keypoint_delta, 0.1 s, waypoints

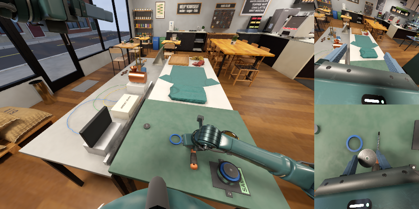R 163 487 317, -4 87 48, 100 1 6, 54. L -175 -5 375, 47 17 87, 88 -1 -48, 110. Base. Camera 570, 0 62 79, 100 0 0

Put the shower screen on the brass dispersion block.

R588487521527501509508501489 L500500500 B501500500
